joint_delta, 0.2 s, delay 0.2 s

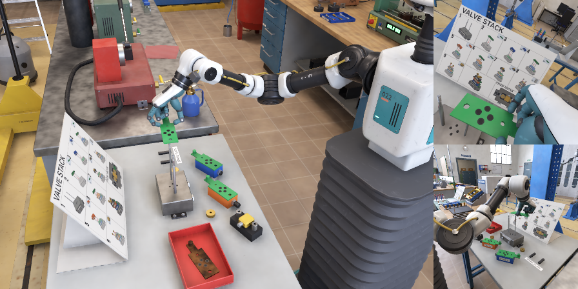R joints 26 52 99 53 -80 26, 525 -457 1049, 6 24 -97, 97 -24 0, 25, tips 17 19 107, 16 74 108, 6 45 63, -10 43 56, -22 42 51. Torso joints 382. Base. Camera 906 539 1725, -41 -71 -58, -88 48 2

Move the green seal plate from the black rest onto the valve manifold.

R529384528391437508485t501513496i502487495m500500501r500500500l501499501 B500500500
